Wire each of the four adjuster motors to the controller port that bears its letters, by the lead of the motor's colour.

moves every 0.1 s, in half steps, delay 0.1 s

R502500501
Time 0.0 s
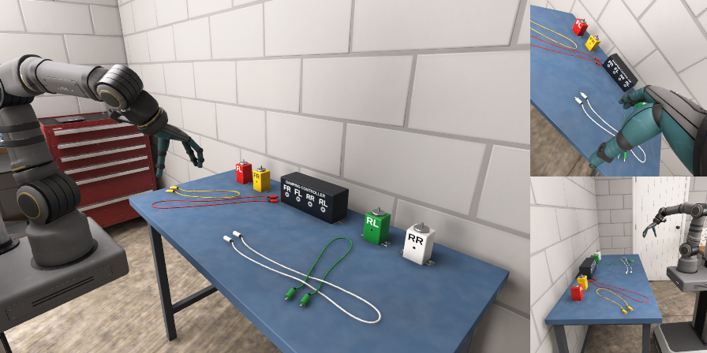C520 R447552418500600500571500570081t513490603i518589604m503590605e356505422

Rm500499500
Ri498500500m500484499
Ri496500500m500463488
Ri496500500m501453468
Ri497500500m502463463
Rm501483472
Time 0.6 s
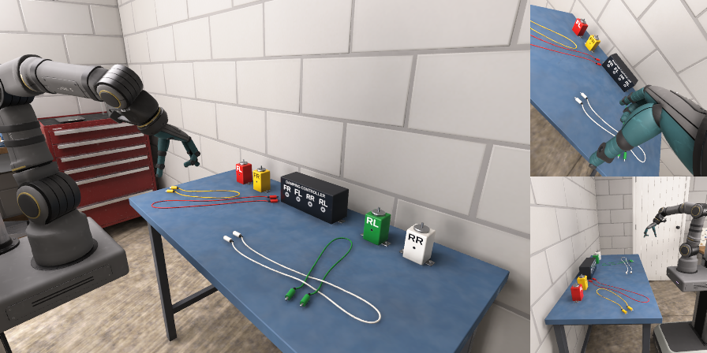C520 R447552418500600500571500570063t513490603i514589604m504541578e356505422

hold
Rm500498494
Rm500500496
R504502502
R513508505504498502500
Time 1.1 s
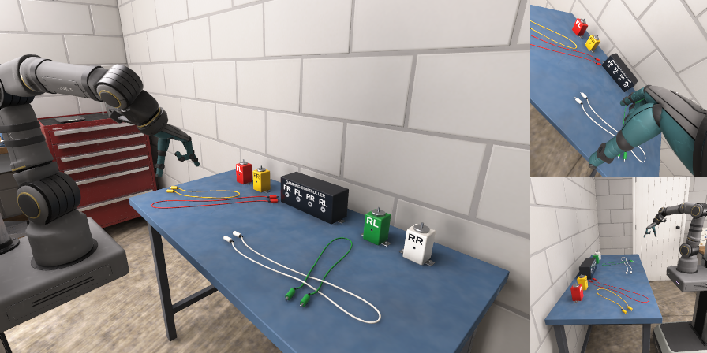C520 R447552418500600500571500570061t513489603i513589604m505537563e356505422

R527518513507498505500
R547534522512496507500
R566552534517494511500
R581574544522494515500
R591594557525494519500
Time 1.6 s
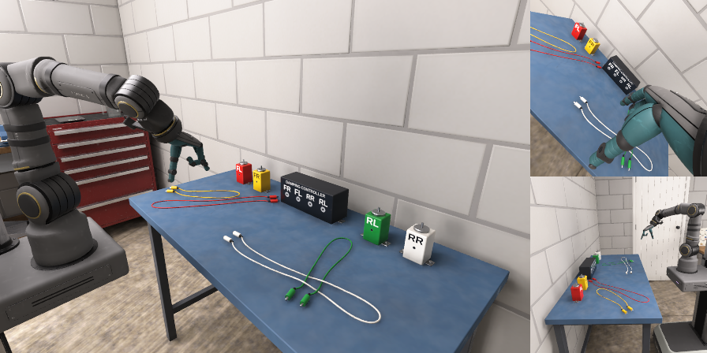C520 R455559422495600508569498572061t513489603i513589604m505537563e367504419

R596616566524496521500
R592632575525496523500e644536486
R582644579523498523500
R569650580519500523500
R553646576515502521500
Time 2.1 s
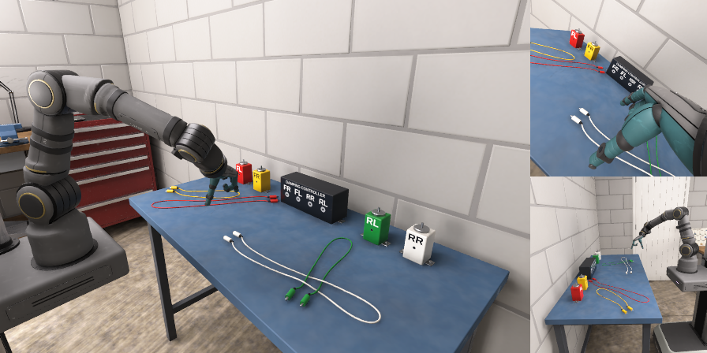C520 R471583436479595523568497574061t513489603i513589604m505537563e394510416

R538632565511502520500e598560514
R525610554508502516500e577554517
R514580538506502511500
R508548523
R502522512
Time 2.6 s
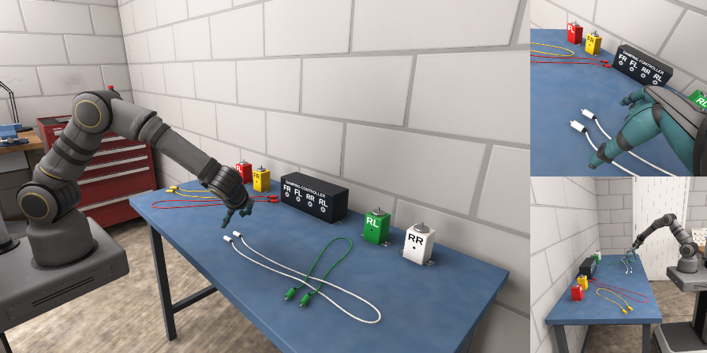C520 R476603446469591529568500573061t513489603i513589604m505537563e409520418

hold
hold
hold
R497508503t500501500i500499500
R492520508t500506501i500494501
R482538517t500509499i499489497
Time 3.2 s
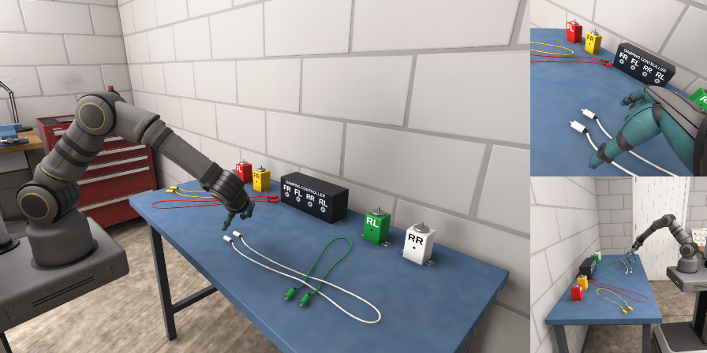C520 R476604447470591529569500573060t513490603i513588604m505537563e409520418

R476556522500498500500t500512494i500485489
R470566526t500513488i500487487
R469570528t500511488i501490490
R472560525t500511492i500490496
R479546519499500502500t501511496i501490499
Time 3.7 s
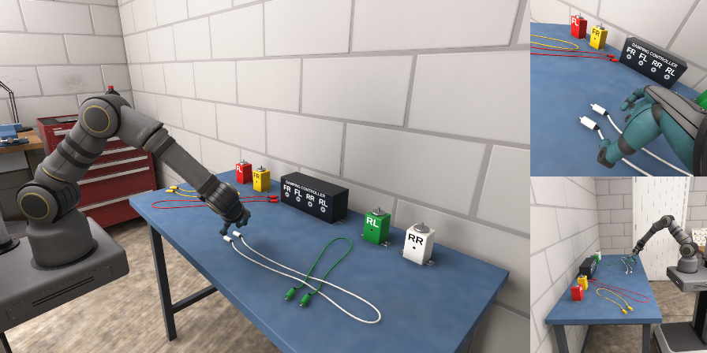C520 R471615451469591529568500573031t513508593i513568592m505537563e412523419

R487528512t501510499i501495500
Rt501508499i501495500
Rt500501500i500496500
hold
Rt500499500
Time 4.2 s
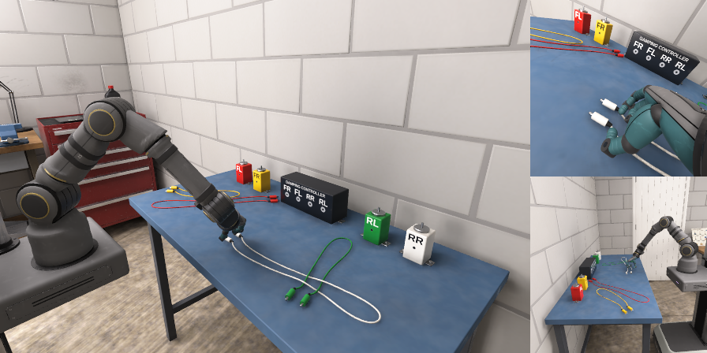C520 R469620453469591529568500573016t514519591i514558592m505537563e412523419

Rt500503500
R499500502t500500499i500499499
R498506510t500503499i501496499m501500499
R494512519500502500500t500501500i500499500m501500500
R490524528501502498500t500503499i500497499m500500499
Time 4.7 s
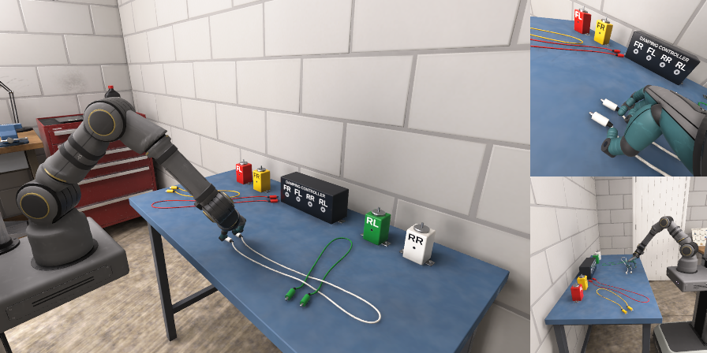C520 R469620454469591529568500573013t514520590i515555591m505537562e413524419

R489532532501504498500t500501500i499502500m500500501
R489538528t500501500i500502500
R492538518
R496530509
R498520504
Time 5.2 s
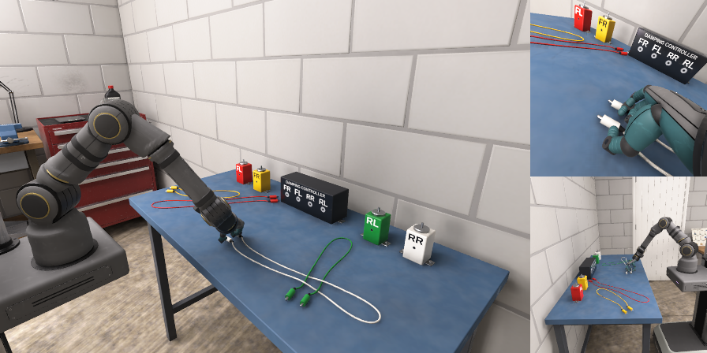C520 R467626459470591530570500572012t514522590i514557591m505537563e415526420

hold
hold
hold
hold
Rt500505500i500496500
R501500498
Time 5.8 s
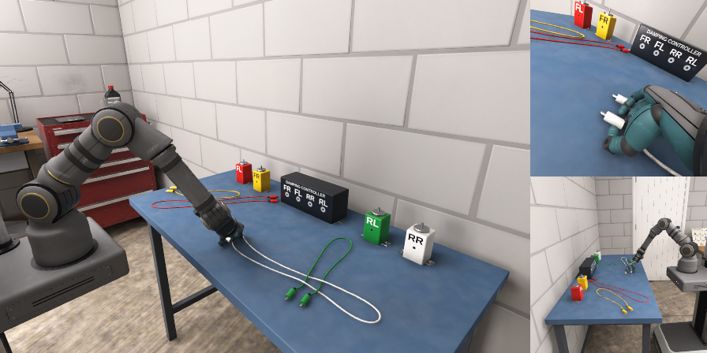C520 R467628459470591530570500572012t514522590i515557591m505537563e416527420

R503500499i500495500
R503500497t501502500i501495500
hold
Rt500498500i500499500
R503500499t500500499i500498499m500500499
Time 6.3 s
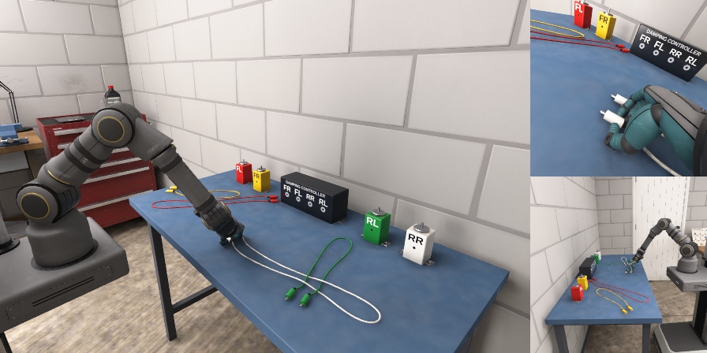C520 R467628459470591530570500572005t515527591i515551592m505537563e416527419

Rt500504498i500496498m500500497
Rt500506497i501494497
Rm500500497
Rt501507497i501493497m500500497
hold
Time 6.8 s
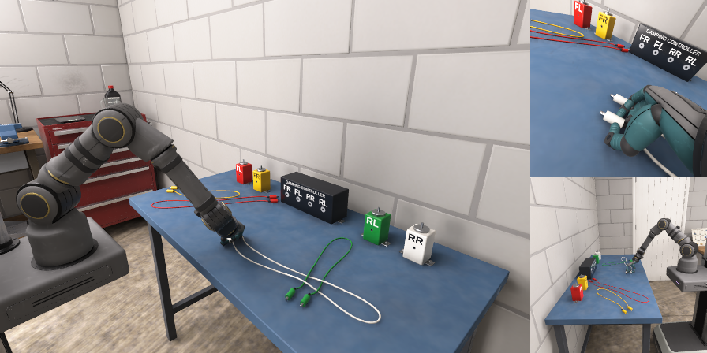C520 R468628459470591530570500572003t514527589i515549591m506537559e416527419

R500498500m500500497
R500492500
R500482500m500500497
R500462500
R500442500
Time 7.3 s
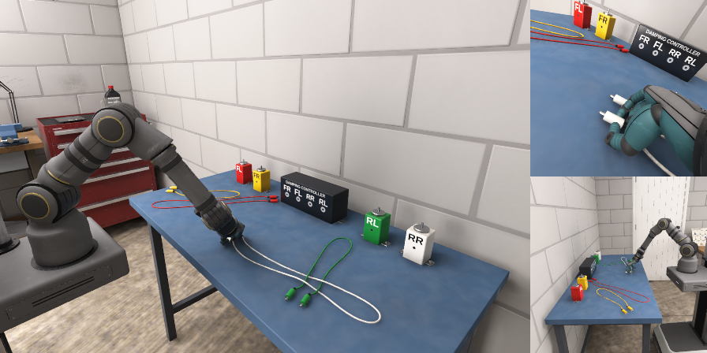C520 R467627459470591530570500572003t515528590i515549591m506537555e415526420

R500426500m500501498
R500420500
R500428500
R500444500
R500466500
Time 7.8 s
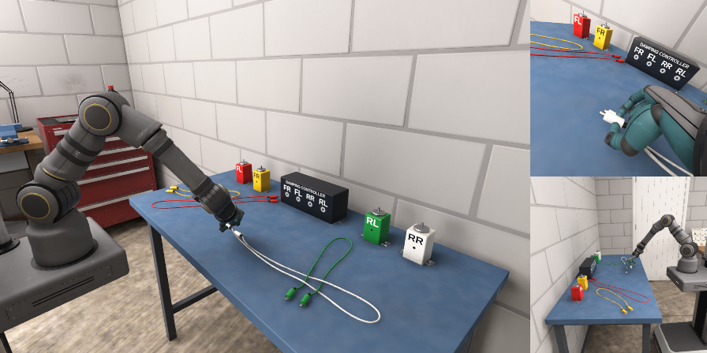C520 R467614459470591530570499572003t515528590i515549591m506538553e408519421

R500482500
hold
hold
hold
hold
B502495499
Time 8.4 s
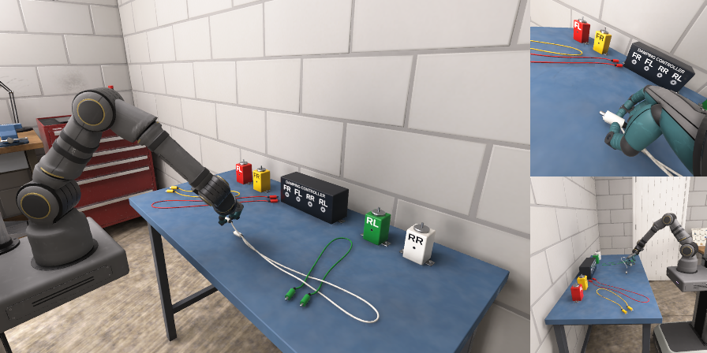C520 R467611459470591530570500572003t515528590i515549591m506538553e407518421

B506485498
B511474496
B515464495
B518455493
B520448492
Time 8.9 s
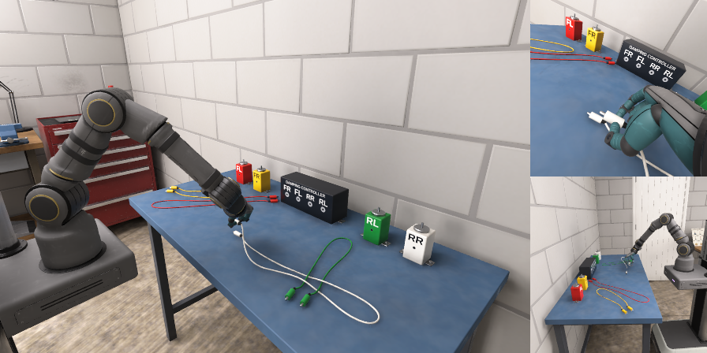C520 R479611452470591530570500571003t515528590i515549591m506538553e421518414

B523442492
B525438491
B526436491
B525436490
B524437491
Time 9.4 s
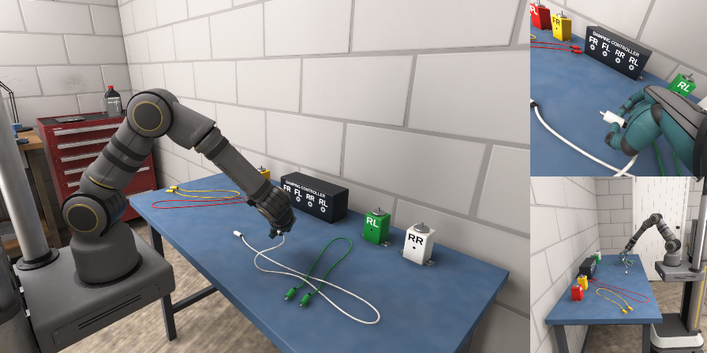C520 R512611434471591531573500569003t515528590i515549591m506538553e453518397

B523441491
B522447492
B519454493
B515462495
B511472496
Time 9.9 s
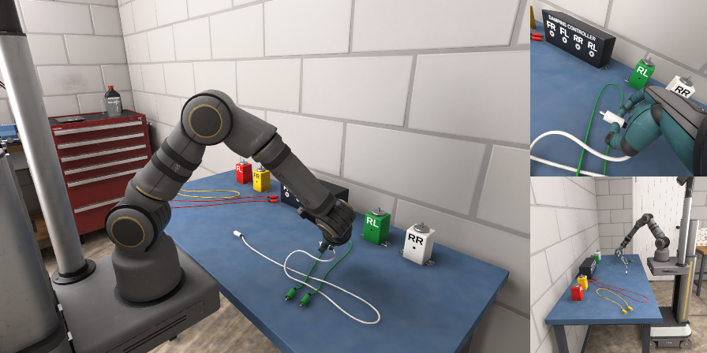C520 R540611417472591532575500566003t515528590i515549591m506538553e478518383

B507483497
hold
hold
B500500500
hold
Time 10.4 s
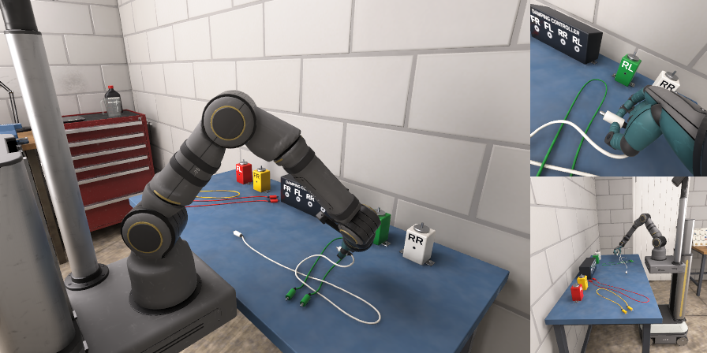C520 R546611414472591532575500566003t515528590i515549591m506538553e483518381

hold
hold
R504500499499506502500
R511500499501516504500
R520502496500532506500
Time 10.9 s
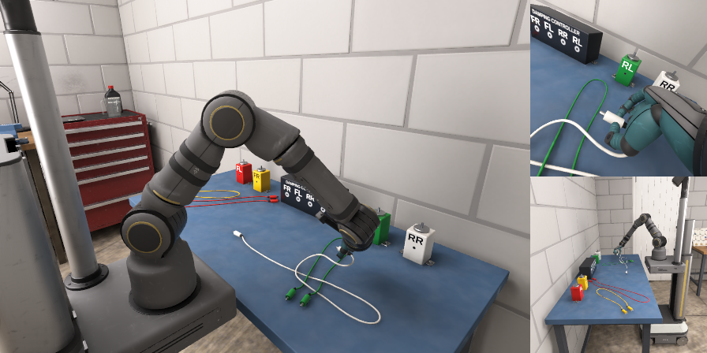C520 R547611413472591532576500565003t515528590i515549591m506538553e483518381

R528502497501546509500
R535504495501558511500
R542504494500564513500
R542506493500568513500
R544506493500570513500
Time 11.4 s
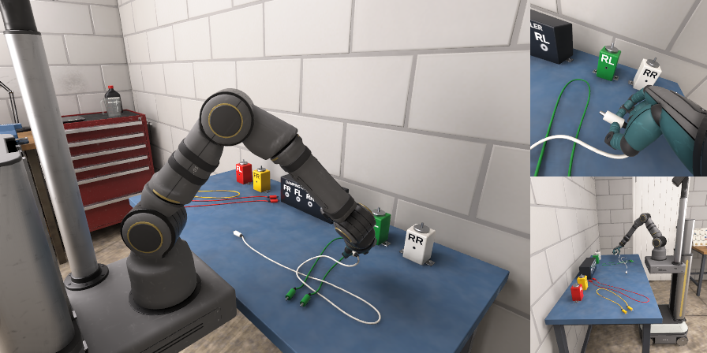C520 R553612413478589541593505537003t515528590i515549591m506538553e482517382

R544504493502570513500
R544504493502570513500
R544504493502572513500
R544506495500570513500
R544506495500572513500
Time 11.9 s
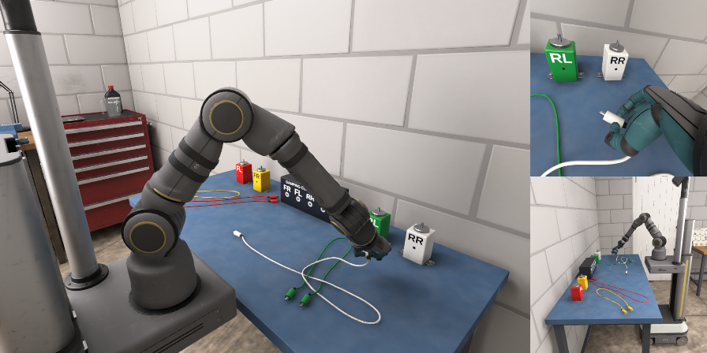C520 R561613412491587549599515492003t515528590i515549591m506538553e481517387

R544504495500570513500
R544504495500572513500
R545502498500572513500
R546502500500570513500
R549502505501566511500
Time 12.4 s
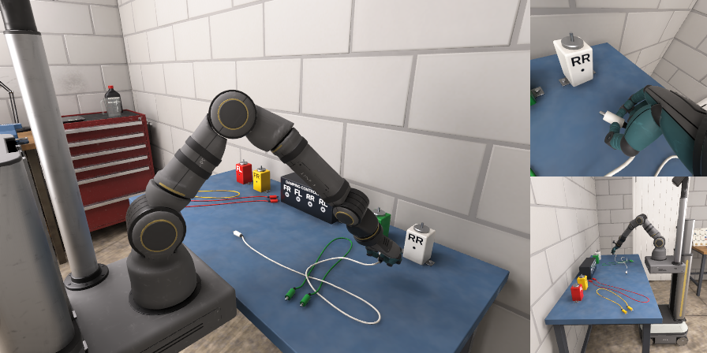C520 R570614411506586550583524449003t515528590i515549591m506538553e482522405

R556506516499554508500
R562510528498540506500
R568516543499526504500
R568520551
R559520546
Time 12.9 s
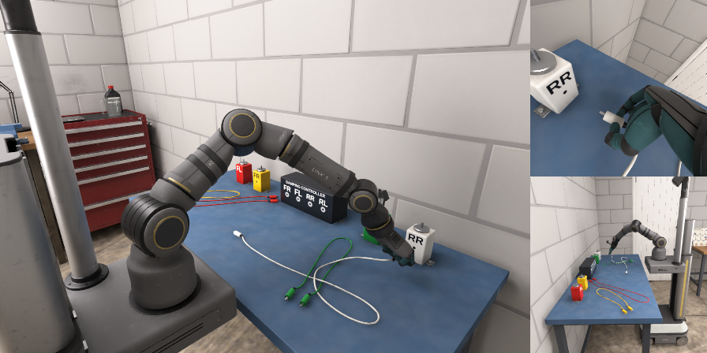C520 R582616415516587546563527427003t515528590i515549591m506538553e486537420

R543518537
R527510521
hold
hold
hold
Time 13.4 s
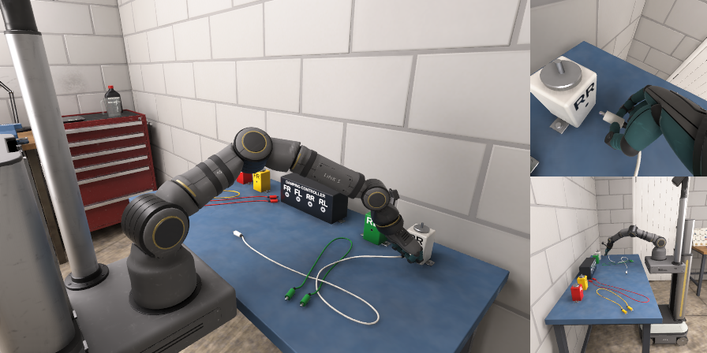C520 R589619421516587546561527426003t515528590i515549591m506538553e489544421

hold
R506502506501502498500
R515504513501506498500
R522504517
R523504520500506500500
R520502517
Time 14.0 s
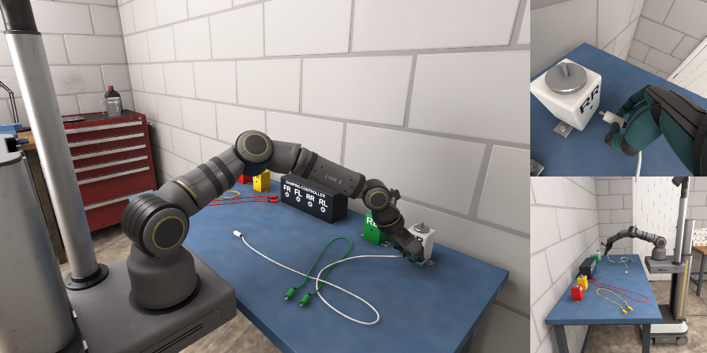C520 R591619423518587546560527425003t515528590i515549591m506538553e490548422

R517500514
R512500508
R508500507
R506500506
hold
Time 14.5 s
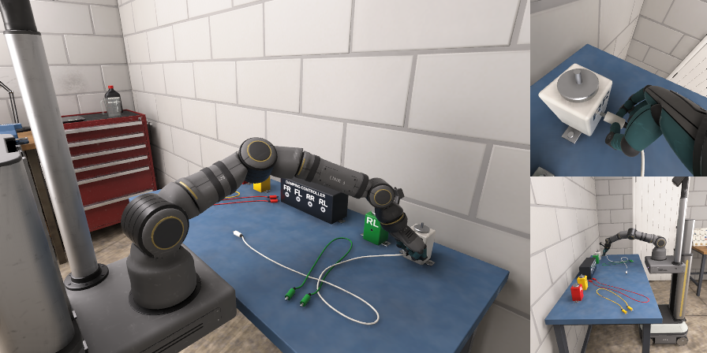C520 R593619424518587545559527424003t514528589i515549591m506538553e492550421

hold
hold
hold
R504498506500504500500t503509497i502491495
R508498509499508502500t504516493i504485490m500500501
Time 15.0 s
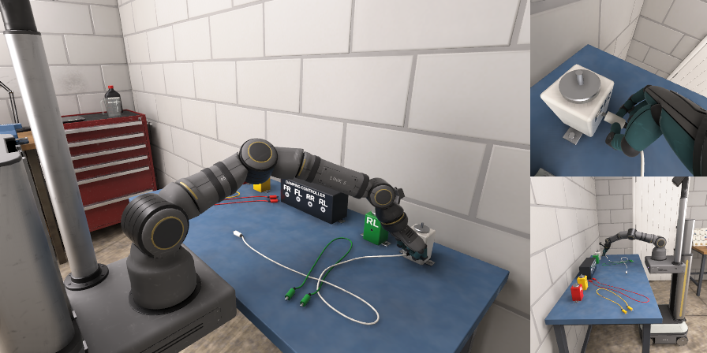C520 R594619425519587545559527424003t513528589i515549591m506538553e492551421

R508498513499510504500t505522487i505480484
R512498516499512504500m499500500
R513500517497512503500t505523486i505479484m500500499
R515500518497512501500t506522487
R514500515497512501500
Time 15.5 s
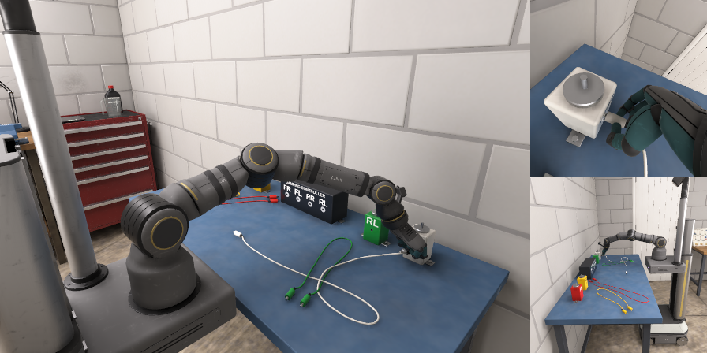C520 R595619426520588543553527420002t513529589i515548591m505538553e493555421

R513500517499512502500
R513500517t506522486i505479485
hold
hold
hold
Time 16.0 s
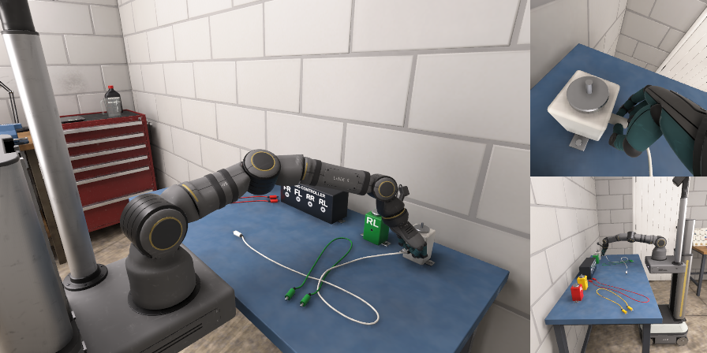C520 R595619427522589541547527416001t509530589i515549591m506538553e494557421

hold
R506500508501492498500t508519488i505480486
R503500503501484496500t508517491i504482489
R500500500504478495500t507515492i503484490
R497500497504476495500t507514493i503485491
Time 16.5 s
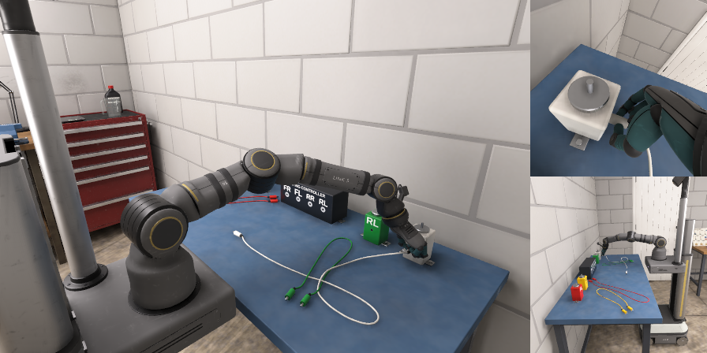C520 R595619427521588543551527419001t510530589i515549591m506538553e493555421

R497502497t506513494i503486492
R498502499501488498500t505512494
Ri503487493
Rt503512494i503487493
Ri503488493
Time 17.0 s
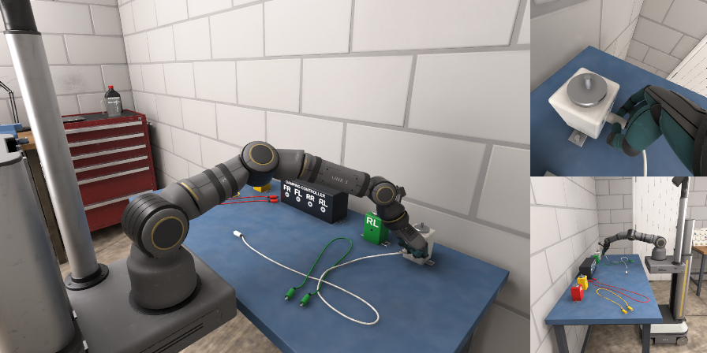C520 R595619426519587545558527423002t513529589i515549591m506538553e493552421

hold
Rt502509496i502491495
Rt501503499i501497499
R501502503t500499500i500501500
R501500503t500499500
Rt500498500i499501500
R499492497t500498500i499502500
R494484492t500494501i499506500m500500501
R484472478t501495501i499506500m500499505
R470464463500498500500t501498501m500500505e473450506
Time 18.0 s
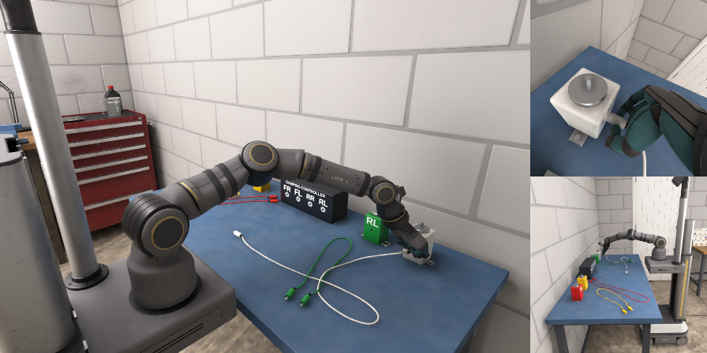C520 R594618426518587545558527424010t512523590i515554592m506538553e492550421

R454462454501490498500t502500500i500501500m500500505
R445468449501480498500m500500505
R441478456501464498500t501500500
R445488463501450496500m500499503
R450496473499438496500
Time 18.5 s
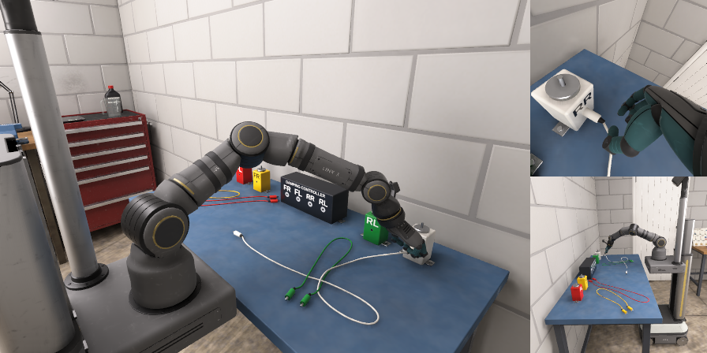C520 R586612418514587548567527431012t514522590i514557592m506537561e486535417

R454498479500430494500
R457498482498426493500
R459496485499426491500
R461496485499424491500
R461496485501424492500
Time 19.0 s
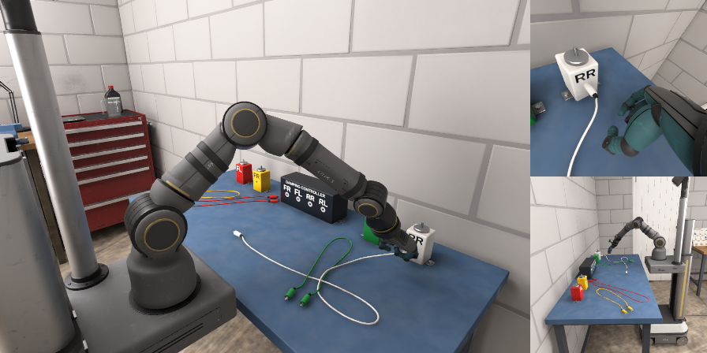C520 R576612414495587550591524467012t514522590i514557592m506536562e487525400

R459498485501424492500
R459498485501424492500e509500452
R459500485500426494500e510504461
R458500487500426494500e512510468
R458500487500426494500e516512471
